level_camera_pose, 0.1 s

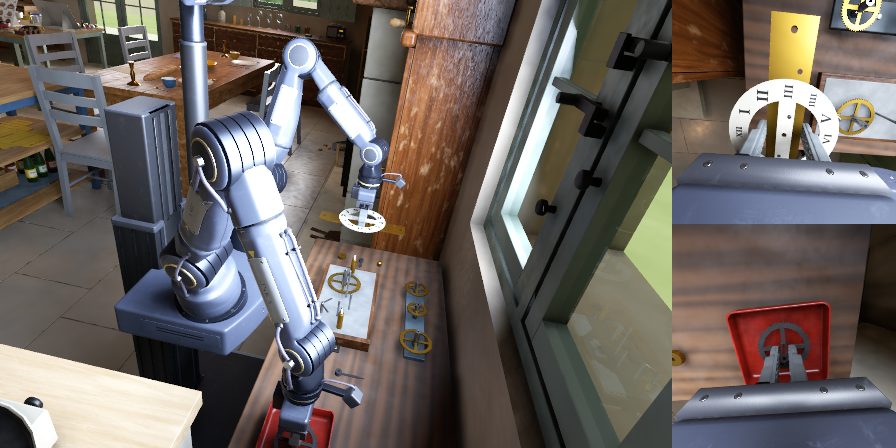R 11 704 451, 0 100 0, -17 0 -98, 12. L 150 599 1071, 0 100 0, -18 0 -98, 48. Base. Camera 750, 6 50 87, 99 -12 0
R503676363500600500483500402012 L538650518500600500482500402048 B500500500

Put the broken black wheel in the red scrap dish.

R503677363500600500483500402025 L538649518500600500482500402038
